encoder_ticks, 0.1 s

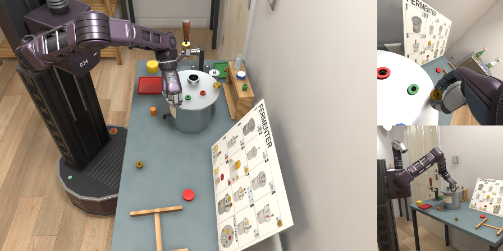R joints 124 -1 -127 97 -84 78 -46, 491 16 943, 0 0 -100, 69 -72 0, 19, tips 11 21 104, 19 53 105, 5 52 105, -8 33 49, -17 33 44. Torso joints 586. Base. Camera 906 -641 1722, -31 57 -76, 87 49 1
3461,2034,605,3154,1087,2940,1525,19,11,21,104,19,53,105,5,52,105,-8,33,49,-17,33,44,586,0,0,2048

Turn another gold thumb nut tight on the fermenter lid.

3479,1939,527,3023,1289,2976,1615,4,14,38,99,19,45,103,5,44,102,-9,34,48,-18,34,44,586,0,0,2048
